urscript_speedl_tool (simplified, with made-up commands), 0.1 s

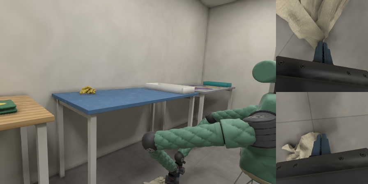R 410 984 1319, 0 100 0, 79 0 -61, 2. L 319 984 1160, 0 100 0, 96 0 -27, 2. Base. Camera 1040, 1 14 99, 100 -4 0

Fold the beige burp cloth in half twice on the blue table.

right: speedl(in_tool([0.007, 0.004, -0.079, 0.01, -0.01, 0.05]), a=5)
right: rq_move(255)
left: speedl(in_tool([-0.017, -0.011, -0.081, 0.00, 0.01, -0.58]), a=5)
left: rq_move(255)
set_base([0.000, 0.000, 0.00])
